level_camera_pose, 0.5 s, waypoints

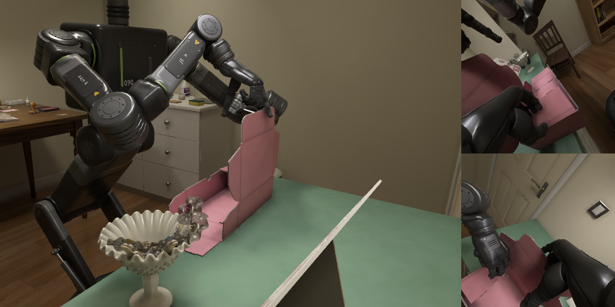R 48 165 912, 3 100 -1, 99 -3 -14, 72, tips 15 -12 123, 15 107 123, 7 44 74, -10 40 66, -21 39 60. L 64 342 1002, -9 98 -20, 43 22 88, 29, tips 16 -27 123, 21 -70 125, 4 -71 125, -12 -66 122, -27 -68 109. Base. Camera 1209, 1 29 96, 100 -3 0
R512541478503600499599497486072t500500500i500500500m500500500r500500500l500500500 L516585500491598480543522588029t500500500i500500500m500500500r500500500l500500500 B500500500

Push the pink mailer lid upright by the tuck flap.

R512541478503600500599497486070i501500500 L514587500500600501545499589053t498515501i500490500m500489500r500486500l501487500
